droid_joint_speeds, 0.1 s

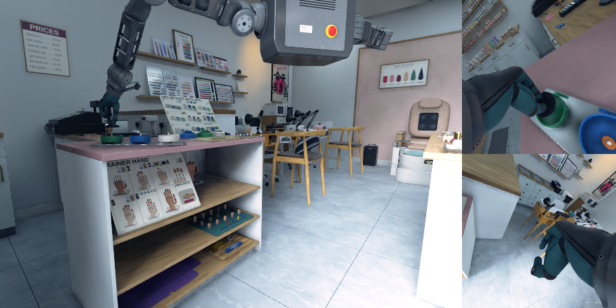R joints 98 70 -75 110 76 -82 40, 544 -333 1260, 1 0 -100, 100 -1 1, 11, tips 17 29 107, 17 65 108, 7 44 74, -10 40 66. L joints 39 108 -93 87 53 -8 71, 266 781 900, 0 1 -100, -72 -69 0, 3, tips 16 -33 124, 16 -59 126, 7 -45 63, -10 -43 55. Torso joints 426. Base. Camera -900 531 916, 96 -25 -15, -25 -97 0

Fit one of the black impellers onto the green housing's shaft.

[0.00, 0.00, 0.00, 0.00, 0.00, 0.00, 0.00, 0.89, 0.000, 0.000, 0.000, 0.000, 0.000, 0.000, 0.000, 0.000, 0.000, 0.000, 0.000, 0.000, 0.12, -0.08, -0.13, -0.08, -0.14, 0.01, 0.11, 1.00, 0.000, 0.000, 0.000, 0.000, 0.000, 0.000, 0.000, 0.000, 0.000, 0.000, 0.000, 0.000, 0.000, 0.000, 0.000, 0.00]
